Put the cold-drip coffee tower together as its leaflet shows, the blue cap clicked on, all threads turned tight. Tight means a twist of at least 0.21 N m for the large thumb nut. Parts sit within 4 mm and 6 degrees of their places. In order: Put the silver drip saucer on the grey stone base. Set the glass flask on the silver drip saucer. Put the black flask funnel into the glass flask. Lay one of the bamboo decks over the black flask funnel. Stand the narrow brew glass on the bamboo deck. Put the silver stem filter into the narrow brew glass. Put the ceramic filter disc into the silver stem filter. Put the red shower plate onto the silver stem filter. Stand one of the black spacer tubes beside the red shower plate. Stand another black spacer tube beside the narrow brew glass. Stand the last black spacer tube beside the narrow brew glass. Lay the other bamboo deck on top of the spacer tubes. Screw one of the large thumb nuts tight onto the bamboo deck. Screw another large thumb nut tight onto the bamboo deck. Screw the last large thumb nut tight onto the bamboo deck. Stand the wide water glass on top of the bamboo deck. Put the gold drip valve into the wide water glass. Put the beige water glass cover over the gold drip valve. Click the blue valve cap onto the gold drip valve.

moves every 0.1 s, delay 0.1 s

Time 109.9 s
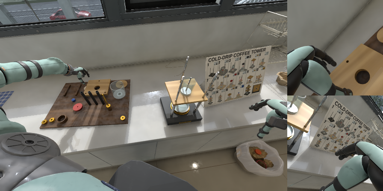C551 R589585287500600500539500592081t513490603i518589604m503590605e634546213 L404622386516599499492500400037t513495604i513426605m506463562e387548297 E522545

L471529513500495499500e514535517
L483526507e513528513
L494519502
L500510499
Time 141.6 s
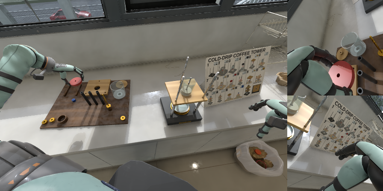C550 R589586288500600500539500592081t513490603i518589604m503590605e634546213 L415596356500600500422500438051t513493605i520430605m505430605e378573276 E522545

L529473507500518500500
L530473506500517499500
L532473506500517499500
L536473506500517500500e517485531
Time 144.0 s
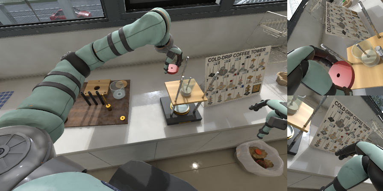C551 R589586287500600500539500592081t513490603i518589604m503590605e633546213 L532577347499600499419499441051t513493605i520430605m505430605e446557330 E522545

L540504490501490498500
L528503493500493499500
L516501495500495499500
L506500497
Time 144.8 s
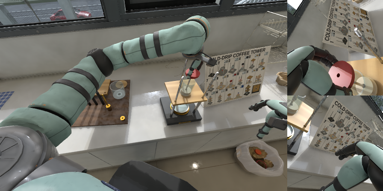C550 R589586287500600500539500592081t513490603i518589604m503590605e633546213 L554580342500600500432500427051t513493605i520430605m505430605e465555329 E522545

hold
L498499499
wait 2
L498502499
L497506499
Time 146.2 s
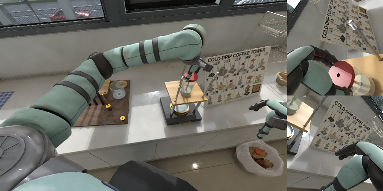C550 R589586287500600500539500592081t513490603i518589604m503590605e633546213 L553584342500600500432500427051t513493605i520430605m505430605e464558329 E522545

L499505499
L499505499
L499505499
L498505499
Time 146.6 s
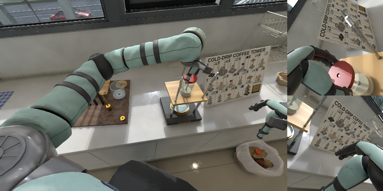C550 R589586287500600500539500592081t513490603i518589604m503590605e633546213 L553587342499600500432499427051t513493605i520430605m505430605e464559329 E522545

L498505499
L499504499
L499504499
hold
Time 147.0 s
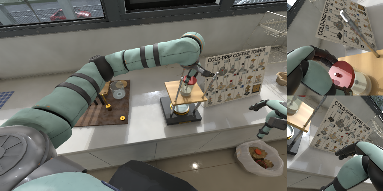C550 R589586287500600500539500592081t513490603i518589604m503590605e633546213 L553590342499600500432499427051t513493605i520430605m505430605e464561329 E522545

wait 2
Lt500487499i499506500m500506499
Lt500499500i500500501m500501500
Lt500501500i500499500m500499500
Lt500501500i500499500m500499500
Lt500502500i500498499m500498500
Lt500502500i500497500m500497500
Lt500507500i500493500m500492500
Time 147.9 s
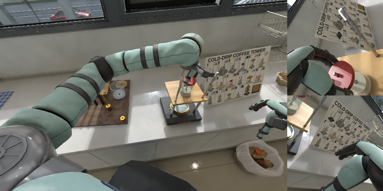C550 R589586287500600500539500592081t513490603i518589604m503590605e633546213 L553590342499600500432499427056t513496605i520427605m505428605e464562329 E522545

L499499500t500505500
hold
hold
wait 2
L498490499t500494500i500505500m500506500
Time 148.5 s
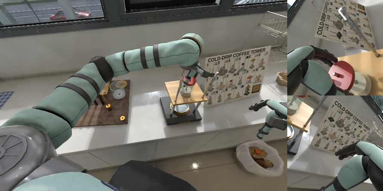C550 R589586287500600500539500592081t513490603i518589604m503590605e633546213 L553590342499600500432499427068t513502605i520421606m506420605e464562329 E522545

L497482499t500489500i500510500m500511500
L490483500t500488500i500511500m500512500
L481487501t500489500i500511500m500512500
L468490502t500489500i500510500m500507500
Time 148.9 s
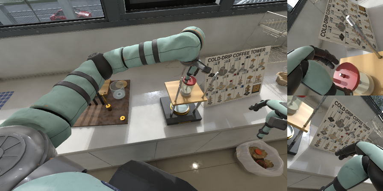C550 R589586287500600500539500592081t513490603i518589604m503590605e633546213 L551585342499600500431499427051t513493605i520429606m505429605e463559329 E522545

L458490504t500497500i500505500m500505500
L452491504t500497500i500504500m500504500
L449493504t499500500m500501500e454501497
L449495505t500494499i499504499m500503499e453503494
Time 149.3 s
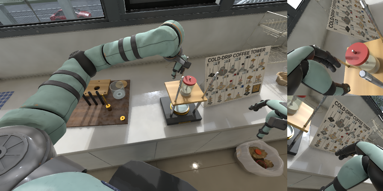C551 R589586287499600500539500592081t513490603i518589604m503590605e633546213 L535582344500600500432500427035t513485605i520438606m505437605e447557330 E522545

L449498505t500498500i500501500m500501500
L449501504t500495499i500502499m500503499
L449503505t499500500i500499500m500500501
L450506505t499500500
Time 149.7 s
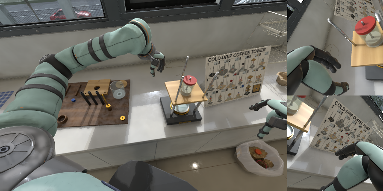C551 R589585287499600500539500592081t513490603i518589604m503590605e633545213 L513581347500600500431500427029t513482604i520440605m505440605e425557326 E522545

L450509504t500501500
L451511504
L452514504500500500500e460500469
L453516504
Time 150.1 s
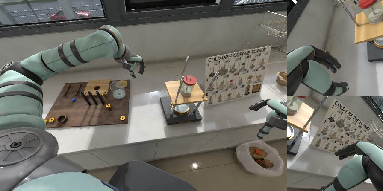C551 R589585287500600500539500592081t513490603i518589604m503590605e633545213 L491585349500600500431500427030t512482604i520440605m505439606e404556316 E522545

L453518504
L454519504
L454518504
L454518504
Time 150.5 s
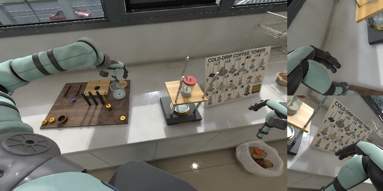C550 R589586287500600500539500592081t513490603i518589604m503590605e634546213 L471594352500600500431500427030t513482604i520440605m505439606e389553301 E522545

L454518504
L454518503499500500500
L455519503
L458518503500500500500
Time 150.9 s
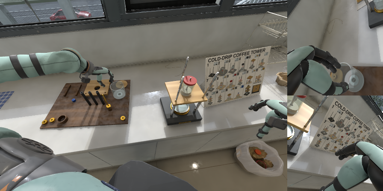C550 R589586288500600500539500592081t513490603i518589604m503590605e634546213 L451603355500600500431500427030t513482604i520440605m505439606e383538289 E522545

L461515503
L470510502
L480505501501500501500
L490502499
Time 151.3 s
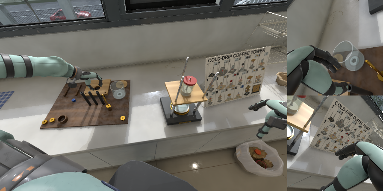C550 R589586288500600500539500592081t513490603i518589604m503590605e634546213 L434610357501600499431500427030t513482604i520440605m505439606e386528287 E522545

hold
hold
hold
hold
hold
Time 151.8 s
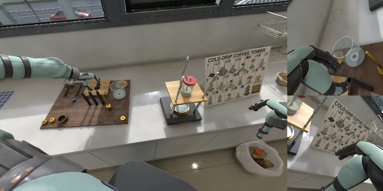C550 R589586288500600500539500592081t513490603i518589604m503590605e634546213 L432611357500600500431500427030t513482604i520440605m505439606e386527287 E522545

L500498498
L500497497
hold
hold
hold
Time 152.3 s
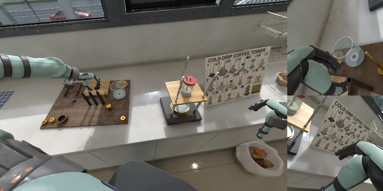C550 R589586288500600500539500592081t513490603i518589604m503590605e634546213 L432611357500600500431500428030t513482604i520440605m505439606e387526287 E522545

L500505500
L500511500
L499514500
L500515500
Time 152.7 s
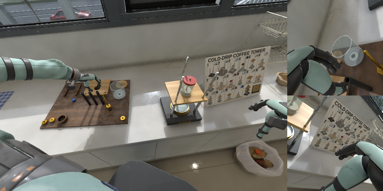C550 R589586288500600500539500592081t513490603i518589604m503590605e634546213 L432613357500600500431500428030t513482604i520440605m505439606e385531287 E522545

L500513499
L500511499
L500509499500500500500
L500507498
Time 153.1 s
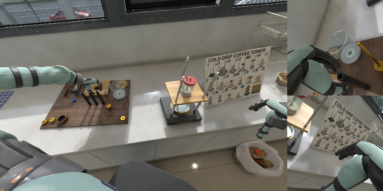C550 R589586288500600500539500592081t513490603i518589604m503590605e634546213 L432620357500600500431500428030t513482604i520440605m505439606e382540287 E522545

L500503498
hold
hold
Lt500498500i500502500m500504499
Lt500496500i500504500m500506499
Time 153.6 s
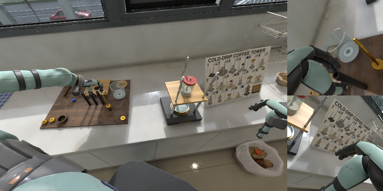C550 R589586288500600500539500592081t513490603i518589604m503590605e634546213 L432623357500600500431500427030t513482604i520440605m505439606e381543287 E522545

hold
Lt500496500i500504500m500505500
Lt500497500i500504500m500504500
Lt500497500i500504500m500504500
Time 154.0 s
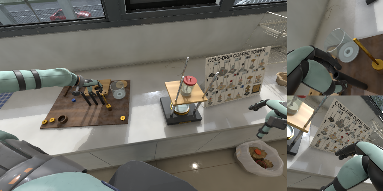C550 R589586288500600500539500592081t513490603i518589604m503590605e634546213 L432622357500600500431500427020t513478604i520444605m505446605e381543287 E522545

Lt500497500i500504500m500505500
Lt500497500i500504500m500504500
Lt500497500i500504500m500505500
Lt500501500i500504500m500501500
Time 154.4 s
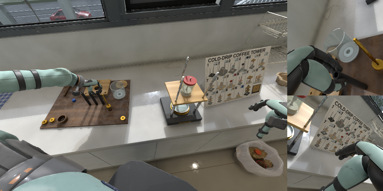C550 R589586288500600500539500592081t513490603i518589604m503590605e634546213 L432622357500600500431500427013t513475604i520449605m505451605e381543287 E522545

Li500505500
Li500505500m500499500
hold
Lt500494499i500501499m500503499
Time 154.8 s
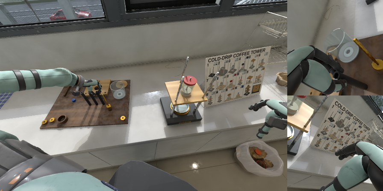C550 R589586288500600500539500592081t513490603i518589604m503590605e634546213 L432622357500600500431500427012t513477604i520453606m506451605e381543287 E522545

Lt501490498i499501499m500504498
Lt501492499
Li499503499
Lt501493498m499504498
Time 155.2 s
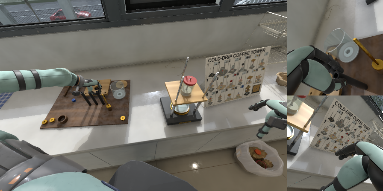C550 R589586288500600500539500592081t513490603i518589604m503590605e634546213 L432622357500600500431500427010t513474604i520453605m506452605e381543287 E522545

Lt501491497i499504498m499505498
hold
hold
L500490499t500492498
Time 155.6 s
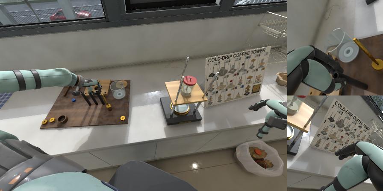C550 R589586288500600500539500592081t513490603i518589604m503590605e634546213 L432622357500600500431500427009t513474604i520453605m505452605e381543287 E522545

L500480499
L500475499
L502472498500501500500
L509469497500506500500
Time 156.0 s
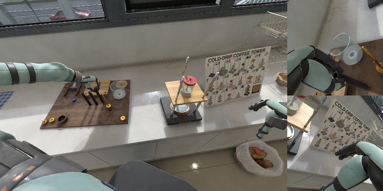C550 R589586288500600500539500592081t513490603i518589604m503590605e634546213 L432615357500600500431500428009t513474604i519453605m505452605e383535287 E522545

L518467496500511500500
L525468495500515500500
L528471494500517499500t500490497i500505499m500505498
L528473493499518499500t501489497m500506498
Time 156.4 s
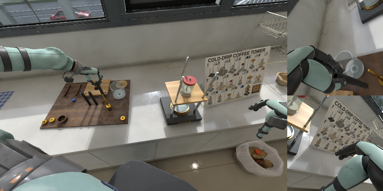C550 R589586288500600500539500592081t513490603i518589604m503590605e633546213 L441601356500600500419500441009t513474604i519453605m505452605e387526287 E522545

L528474494500518500500t501488496i499505498
L528476494500518500500i499505498m500507497
L530476494500518500500t501490497
L531475494500518500500t500492498i499504499m500506498
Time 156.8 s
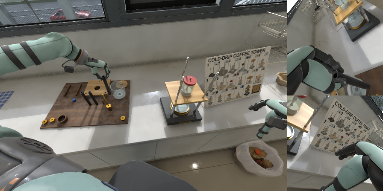C550 R589586288500600500539500592081t513490603i518589604m503590605e634546213 L454591353500600500406500466008t513473604i520454605m506452605e384541291 E522545

L530475494500518500500
L530476494500518499500
L530476494500518499500
L529475494500518500500
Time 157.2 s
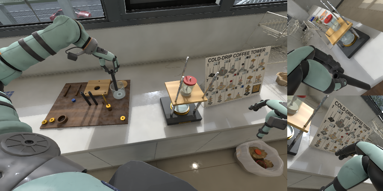C550 R589586287500600500539500592081t513490603i518589604m503590605e634546213 L467580351500600500400500493009t513474604i520454605m506452606e390551302 E522545

L529475495500518500500
L530475494500518499500
L530475494500518499500t501489497m499506497
L531474494500518500500t502487496i499504498m499507496
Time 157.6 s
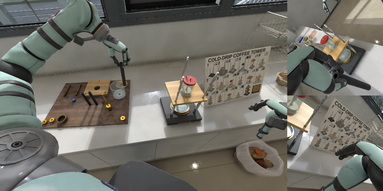C550 R589586287500600500539500592081t513490603i518589604m503590605e634546213 L480570349500600500402500521009t512474604i520454605m506452606e402552314 E522545

L534473495500517500500i499505498
L538472496500513500500
L542471497501509499500
L545473499501502499500
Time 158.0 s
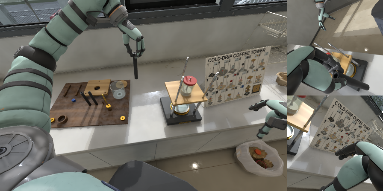C551 R589586287500600500539500592081t513490603i518589604m503590605e633546213 L496558347500600499410500543008t513474604i520454605m506453605e420548324 E522545

L545475502500495500500
L542478504501488499500
L538482505501483499500
L533486506501481499500
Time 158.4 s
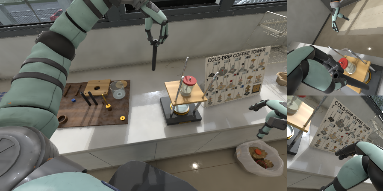C551 R589586287500600500539500592081t513490603i518589604m503590605e633546213 L516548348499600500406500534008t513474604i520454605m506453605e437541329 E522545

L527489507501481499500
L523492507501481499500
L521493506500481498500
L519494506500481498500
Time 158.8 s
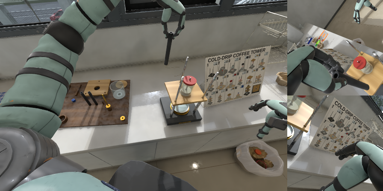C550 R589586287500600500539500592081t513490603i518589604m503590605e633546213 L528544351499600500400499507008t513474604i520454605m506453605e447536329 E522545

L517495507501481499500
L517495506501481499500
L516496506501481499500
L515496507500481499500
